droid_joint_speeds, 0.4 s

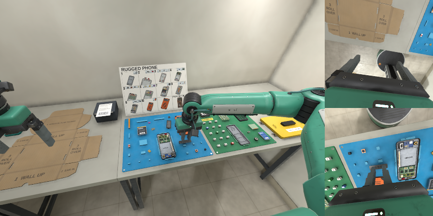R joints 91 49 -100 117 -94 81 -112, 507 -206 44, 0 0 -100, -1 100 0, 20. L joints 104 69 -82 125 -73 104 -122, 431 323 237, 0 0 -100, 0 -100 0, 110. Torso joints 600. Base. Camera 139 -16 550, 77 -15 -62, -19 -98 0

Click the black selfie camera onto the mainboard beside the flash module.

[0.03, 0.54, -0.10, 0.36, -0.09, -0.04, -0.15, 0.82, 0.00, 0.00, 0.00, 0.00, 0.00, 0.00, 0.00, 0.00, 0.001, 0.000, 0.000, 0.000]
